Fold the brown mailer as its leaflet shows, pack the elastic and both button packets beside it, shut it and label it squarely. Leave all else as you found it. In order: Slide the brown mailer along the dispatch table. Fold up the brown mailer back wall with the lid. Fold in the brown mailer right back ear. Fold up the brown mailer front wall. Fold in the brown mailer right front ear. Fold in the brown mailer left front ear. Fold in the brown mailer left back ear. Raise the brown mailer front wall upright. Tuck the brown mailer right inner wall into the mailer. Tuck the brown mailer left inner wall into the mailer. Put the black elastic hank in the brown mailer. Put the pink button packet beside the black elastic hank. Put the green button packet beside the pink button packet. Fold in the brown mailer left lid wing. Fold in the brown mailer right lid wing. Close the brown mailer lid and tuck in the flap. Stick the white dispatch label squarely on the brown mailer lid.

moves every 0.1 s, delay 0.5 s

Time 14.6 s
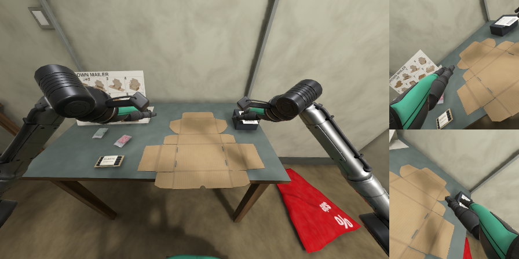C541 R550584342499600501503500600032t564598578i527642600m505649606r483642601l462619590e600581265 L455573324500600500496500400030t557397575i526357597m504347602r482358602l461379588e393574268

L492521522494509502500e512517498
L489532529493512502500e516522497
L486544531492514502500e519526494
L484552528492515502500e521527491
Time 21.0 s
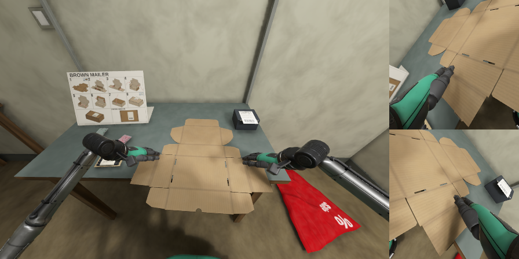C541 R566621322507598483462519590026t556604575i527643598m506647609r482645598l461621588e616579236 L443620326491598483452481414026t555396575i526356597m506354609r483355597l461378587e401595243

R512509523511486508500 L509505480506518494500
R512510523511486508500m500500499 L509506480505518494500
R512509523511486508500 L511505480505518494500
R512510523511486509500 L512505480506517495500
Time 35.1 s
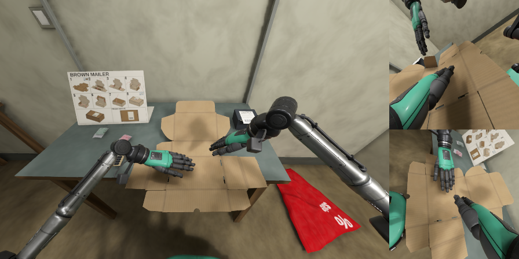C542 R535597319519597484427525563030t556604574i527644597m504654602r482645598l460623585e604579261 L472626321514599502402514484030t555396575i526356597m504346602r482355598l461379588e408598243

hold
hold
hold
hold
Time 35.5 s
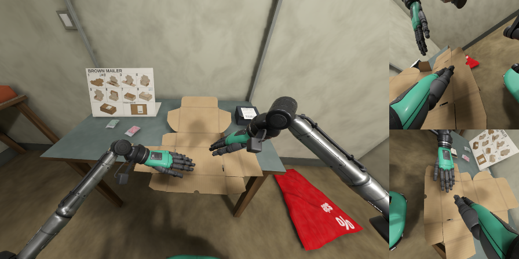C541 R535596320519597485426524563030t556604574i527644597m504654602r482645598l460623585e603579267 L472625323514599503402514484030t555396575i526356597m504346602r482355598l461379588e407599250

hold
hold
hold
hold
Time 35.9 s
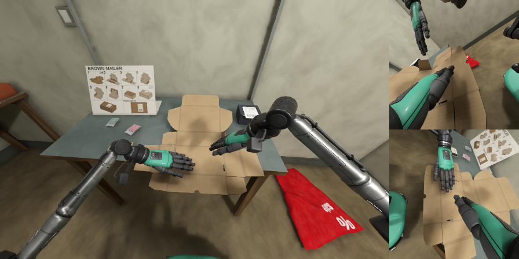C541 R535596319519597484427525563030t556604574i527644597m504654602r482645598l460623585e603579264 L472626322514599502402514484030t555396575i526356597m504346602r482355598l461379588e407598247

R500501497501499501500 L500499502
R501510489503495505500 L500500518500504500500
R503521481505491510500 L500501535500508500500
R504527476507489513500 L500500544500509500500
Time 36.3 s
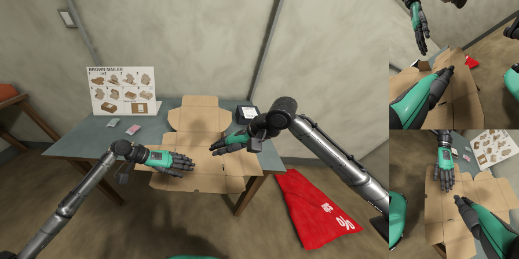C541 R535596320519597484427525563030t556604574i527644597m504654602r482645598l460623585e603579264 L472626322514599502402514484030t555396575i526356597m504346602r482355598l461379588e407598247

R503527475507488514500 L500500543500509500500
R502526474507488514500 L500502536500508500500
R502526474507488514500 L500505528501506500500
R503527474507488514500 L500510516
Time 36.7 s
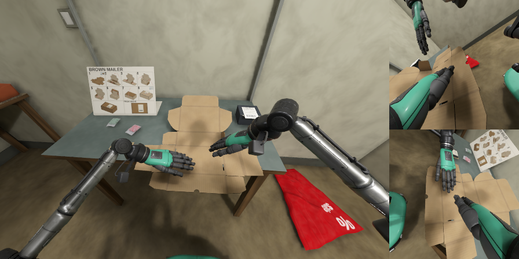C541 R535599317515598488423519560030t556604574i527644597m504654602r482645598l460623585e608580257 L472626327514599502402514488030t555396575i526356597m504346602r482355598l461379588e410597255

R502527474507489513500 L499514506
R500529473506491512500 L500517500
R496531470505494511500 L500517499
R492533467504498510500 L500517499
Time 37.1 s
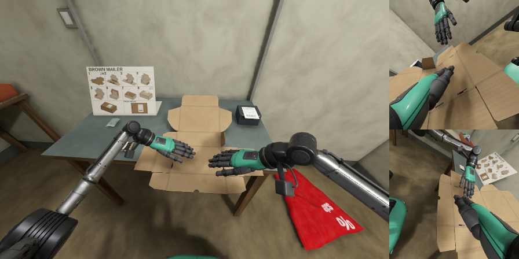C541 R536610307497600500412497548030t556604574i527644597m504654602r482645598l460623585e617576236 L471627343514599499401514499030t555396575i526356597m504346602r482355598l461379588e417593271

R489535465503502509500 L500517499m500500499
R485539471502506506500e488515471 L500514499i500503503
R482542480501509503500 Li500504504m500503504l500500499
R478537493500509501500 Li501504504
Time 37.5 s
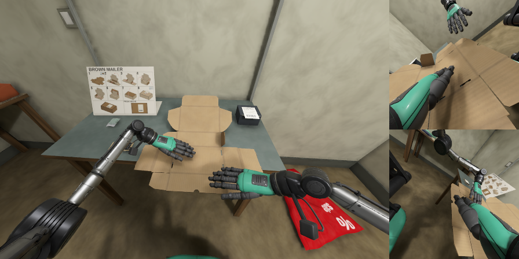C541 R536622297479597508409477534030t556604574i527644597m504654602r482645598l460623585e622569222 L472633346514599500401514501030t555396575i526356597m504346602r482355598l461379587e419593271

R476529504500507500500 Lm500505506r500504504l500500499
R474516516500503500500 Lm500507509r500504505l499497496
R475505524500498500500 Li501503504m500508509r500505506l499497495
R480495525500495500500 L500508499l499496495
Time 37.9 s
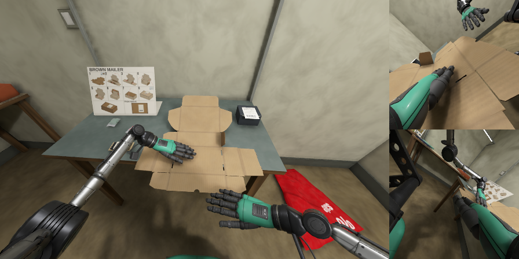C541 R531638285469594513413466537030t556604574i527644597m504654602r482645598l460623585e618574211 L472636347518598501402518501034t555396575i526353593m504342595r482352594l461379587e420594271

R486488520500494499500 L500508499498501506500i501504504m500508510r500506506l499497496
R495479512500494499500 Li500505505m500510512r499506507l499498497
R501471508500494498500 Lm500511512r499506507l500501500
R504468509499496497500 Li500504505
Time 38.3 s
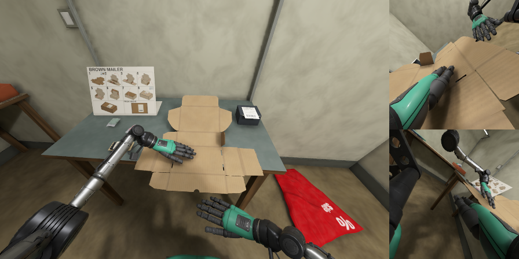C541 R520648287470594515416466543030t556604574i527644597m504654602r482645598l460623585e607588211 L472636347519598502402519501033t555396575i527354593m504342596r483353594l461380589e419594271

R503468512498499497500e502499513 Li500505506m500511512r500506507l500501500
R503471517498500495500e498503517 Lm500510511l499497496
R504474522498500493500 Lm500511512r500506506
R505480528498500492500 Li501506507
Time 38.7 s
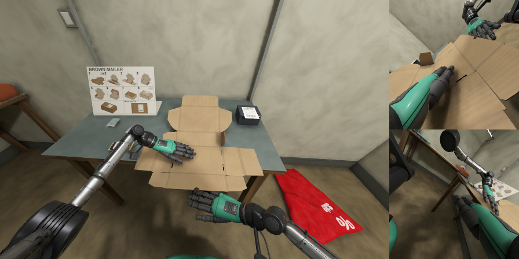C541 R515642293470594513413467536030t556604574i527644597m504654602r482645598l460623585e606591218 L472636347519598501402519501033t555396575i527355593m504343597r482354595l460379587e419594271

R505486530497500492500l499501498 Li501506508m501512513r500506506
R503492525498500494500 Li501507508m501512513l500497496
R502495518499501496500 Li501507509m501512513
R502498508l495505494 Li501507508m502513514
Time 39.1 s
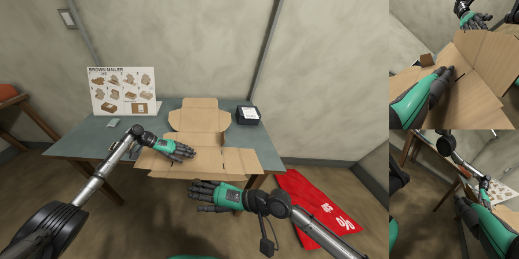C541 R517631298475596509410473534030t556604574i527644597m504654602r482645598l461622586e605592226 L472635347520598501402520501033t555396575i526354593m504343597r482354597l461381590e420594271

R503500499500501500500l494505494 Lm502513514r501506506
R510505482500502502500l494504495 Lm502515515
R519510467500503502500l494502497 Lr501506506
R529516462500505501500l494500499 Li501506506m502515515r501506506
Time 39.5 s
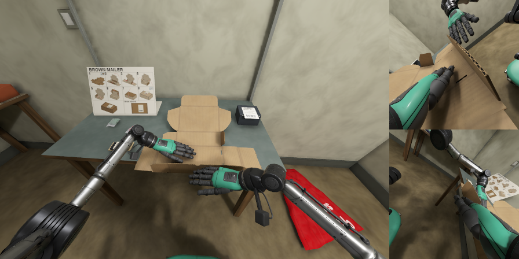C541 R518626308485599506407484534030t556604574i527644597m504654602r482645598l465620588e602594236 L472636347520598501402520501031t555396575i526356596m504345599r482355597l461380589e420594271

R532518467499505499500 Lr501505506
R522513481498504498500l498499501 Lm502515515r501504505
Rl503498503 Li501506506r501505505
R501501500 Lr501504504
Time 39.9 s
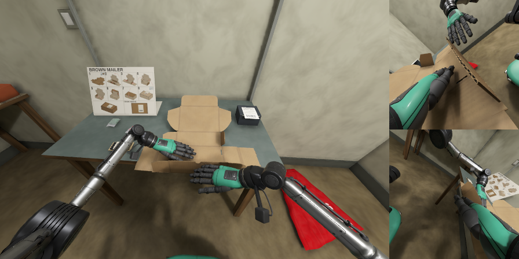C541 R521626304484599507408483536030t556604574i527644597m504654602r482645598l461625582e607590229 L472635347520598501402520501030t555396575i527357597m504345600r482356598l461379588e420594271

Rl503499502 Li501506505
Lm502516515
R503500501e500500498 Li501505505r500503504
R520501503499500499500e508487497
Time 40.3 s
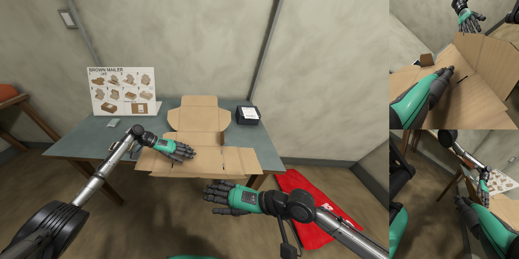C541 R531632293486599507410484541030t556604574i527644597m504654602r482645598l456624583e615580219 L472635347520598501402520501030t555396575i527357598m504346601r482356599l461379588e419594271

R540502505498500497500 Lm502515514
R551501507498501496500 Li500506506r500503503
R551501507498501496500 Li500505506m502516515
R547498509497500495500
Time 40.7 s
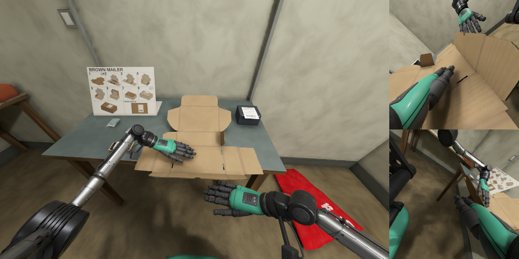C541 R532632293486599507410484541030t556604574i527644597m504654602r482645598l460623585e615580218 L472635347520598501402520501029t555396575i527358598m504346601r483356599l461379588e420594271

R541494512497500495500 Li500505505m502517515
R528486517497500494500 Li500505505
R517480521497499493500
R511476524497499493500
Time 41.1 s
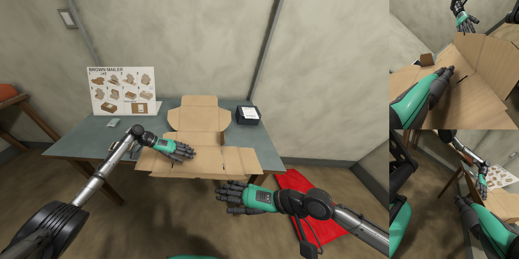C541 R548632295490599505410488543030t556604574i527644597m504654602r482645598l460623585e623566217 L472635347520598501402520501030t555396575i527357597m504346601r482356598l461379588e419594271

R510476525497499493500 Li500504504m502517516r501502502
R503477526497499494500
R494477526497498494500r499501499
R484480523498496495500 Lm502518517
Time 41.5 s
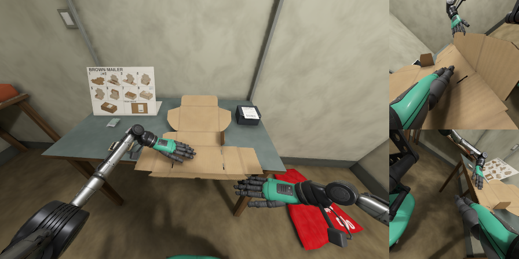C541 R563628300497600502410496543030t556604574i527644597m504654602r482645598l460623585e625558222 L472635347520598501402520501030t555396575i527357598m504346601r482356598l461379588e419594271

R477482521498495494500
R473486519498493493500 Li500504504m502519517
R471489520498492492500
R472493521497490490500 Lr501502502
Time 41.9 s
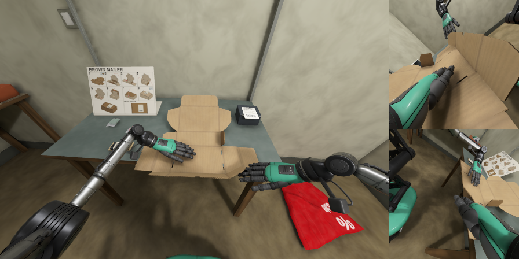C541 R566619309506600497409506541030t556604574i527644597m504654602r483644598l460623585e624563232 L472635347520598501402520501030t555396575i527357597m504346600r482356598l461379588e419594271

R473495521497489487500 Li500504505m502519517
R476497514497486486500
R478501505498485488500 Li500503504m502520518l500501500
R483506498499489491500i501501498
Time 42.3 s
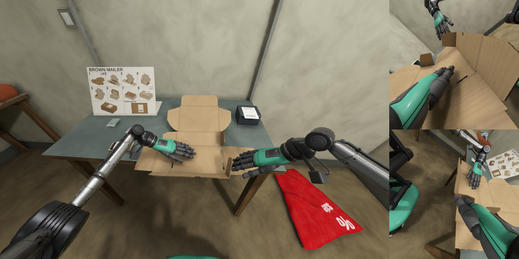C541 R557612317515599495407516532029t556604574i527643597m505652604r482645597l460623585e615574248 L472635347520598501402520501030t555396575i527357597m504346601r482356598l461379588e419594271

R488509495500493495500 Lr500501502
R494507497500497498500 Li500503503l499496495
R498504499i501500500
Lm503521519r501501500
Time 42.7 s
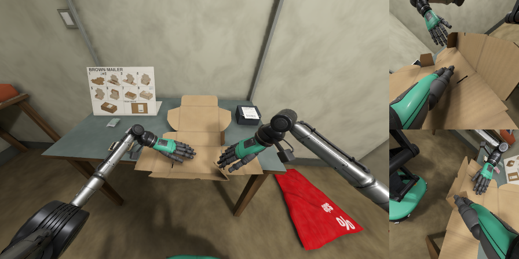C541 R547610323534594495407534514030t556604574i526643597m505653602r482645597l460623585e604578265 L472635347520598501402520501030t555396575i527357597m504346601r483356598l461379588e420594271

R500499501 Lr501501501
R504492501500501502500 Lm503522519r500501500
R509482502501504505500i500499501 Lr500502502
R516469503501507508500
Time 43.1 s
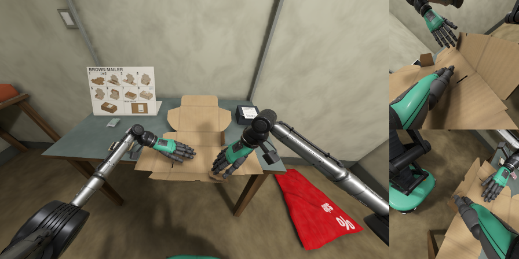C541 R543612322541591498409541506030t556604574i527644596m505653602r482645597l460623585e601579267 L472635347520598501402520501030t555396575i527357597m504346601r482355598l461381590e420594271

R518462507501508510500 L496508497499500507500m502523519
R504475523500504507500 L490492494499497507500
R486496539499499501500i500501500 L480475491499494507500
R474510544499496497500 L465473491499494506500i500499499m502520515r500499499
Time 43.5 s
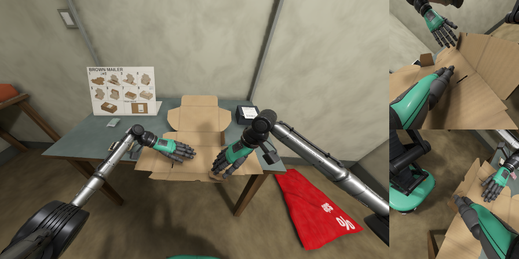C541 R544610322539592497408539507030t556604574i527644596m505653602r482645597l460623585e603578265 L472635347520598501402520501030t555396575i527357597m504345601r482355597l461379588e420594271

R472515538500497496500 L454480492499494504500i500498497m501513508
R473522523501498497500 L448486491499495503500i500498497m499490493
R474529510501499497500 L446490491499495503500m498483488r500499499
R476533504500500497500 L446492491499495502500i500499499m498484488
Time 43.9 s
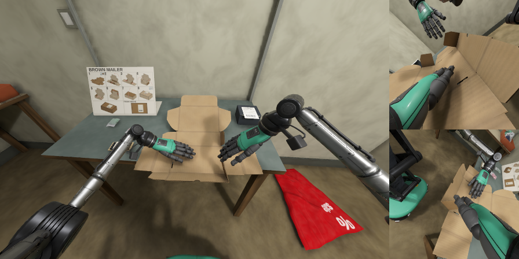C541 R547599328527596496405528515030t556604574i527643597m505653602r482645597l460623585e601575269 L470632345518598501402518498024t555396575i527359600m505355610r482357599l461379588e415594268

R479532503500500497500 L446493491499495502500m499490491
R488526502 L452496485499495501500m500492492
R498520500 L462498476499494501500m500495495
R503518499 L477503462500493501500
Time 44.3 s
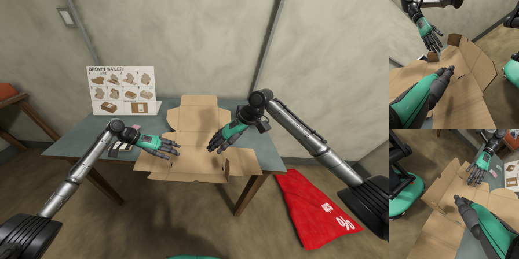C541 R537606340532595496406533511030t556604574i527644597m505653602r482645597l460623585e590576278 L452624341513599502401513490021t555396575i527357597m506363616r482356598l461379588e405591261

R504516499m500501499 L489506450500493501500e486502444
R503514498m499498502 L494509445499493501500e492503438
L495509445499493501500e499501438
Rm499495506 L495510446498493501500e506500437
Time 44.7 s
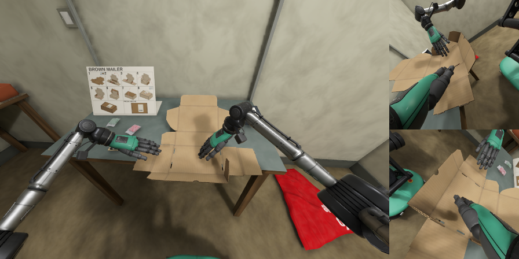C541 R530618341536593495407536511030t556604574i527644597m505653602r482645597l460623585e586579278 L431621336511599502402512482029t555396575i527357597m505348603r482355597l461379588e395588251

Rm499495506 L495509449498493501500
Rm499495506 L497506467
Rm499494506 L499503488499498500500
Rm500495506
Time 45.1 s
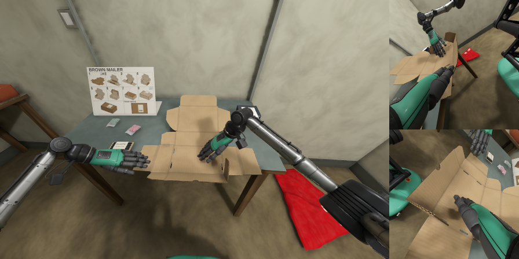C541 R531621342532595497406532512032t556604574i527644597m505658597r482645597l460623585e587581277 L426623316509599504404510473029t555396575i527357597m505347602r482355597l461379588e391588227

Rm500493509 Ll500501500
Rm500491511
Rm499492510
L510505500l499496495
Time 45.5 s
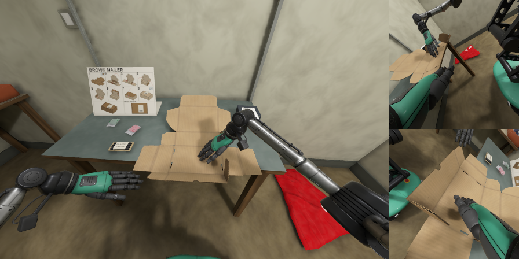C541 R531622342531595498406531512032t556604574i527644597m504657597r482645597l460623585e587581277 L425626299508600504407509466029t555396575i527357597m505347602r482355597l461379588e395588211

Rm499492509 L528514500500499501500
Rm499492509 L537514502499498502500
Rm499491510 L531506506499498503500
L517494512499499504500
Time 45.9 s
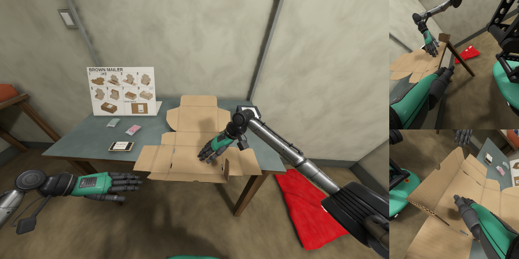C541 R531622342530595498406531512031t556604574i527644597m505656599r482645597l460623585e587581277 L425626299508600503407509465029t555396575i527357597m505347602r482355597l461381591e395588211

Rm499490510 L503484518498501505500
Rm500490511 L494476522498501505500
Rm500489511 L491474523498501506500
L496474523498501506500
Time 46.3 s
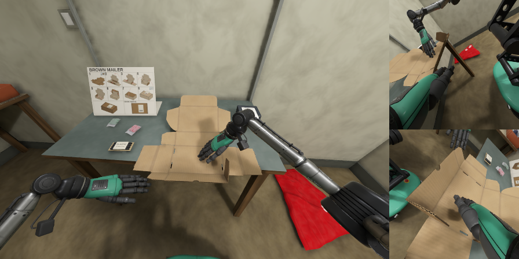C541 R530622342530595498405530512031t556604574i527644597m504655599r482645597l460623585e587581277 L435630299506600502407506463029t555396575i527357597m505347602r482355597l461380588e396590212

L505475523497503506500
Rm500489511 L515477521498504505500r499499499
L523481517499505504500
Rm500489512 L528485514499506505500
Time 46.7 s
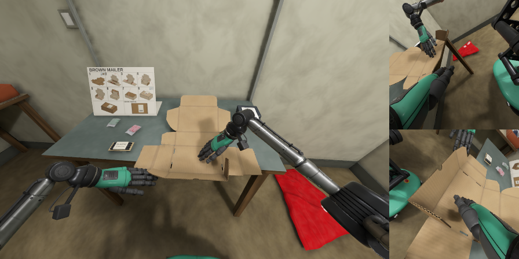C541 R530622342530595498405530512031t556604574i527644597m504655600r482645597l460623585e587581277 L436623306499600500407499464029t555396575i527357597m505347602r483356598l461379588e392588224

L530488514498507507500m500498498
L530491516498509509500m500497497
Rm500488512 L529494518498511511500i500500501
L526497516498513513500m500501500
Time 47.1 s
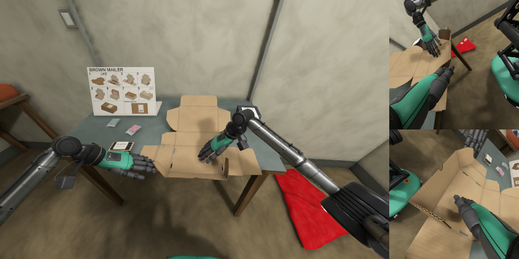C541 R530622342530595498405530512030t556604574i527644597m504654601r482645597l460623585e587581277 L439614314490599497406489468029t555396575i527357597m505348604r482355597l461379588e389585240

L523500510499514513500i500499499m500501501
L519505502499513511500i500501500e512493525
L515510497500510508500e504493514
L509510496500506504500i501499498
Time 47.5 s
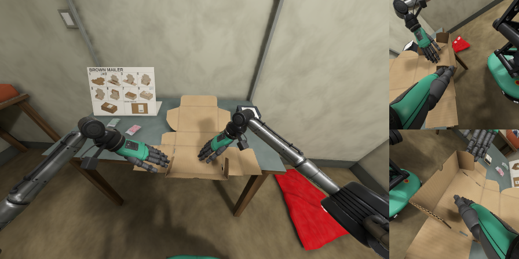C541 R530622342530595498405530512030t556604574i527644597m504654601r482645597l460623585e587581277 L450610320478598496405478479030t555396575i527358598m504346601r482355597l461379588e396585259

Rm500488512 L504506498i501499499
L501502500
hold
Rm500487512 L499498501i501499500
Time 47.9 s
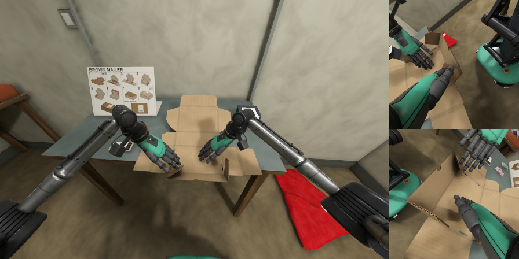C541 R530621342530595498405530512030t556604574i527644597m504654601r482645597l460623585e587581277 L458610323461592499408461497029t555396575i526358598m504346602r482355597l461379588e402583270

L497495502500499499500
L492483503500496496500i500499499
L484467506500493491500i500501501e482485496
Rm499487513 L475464510501490488500i500500499e474478492
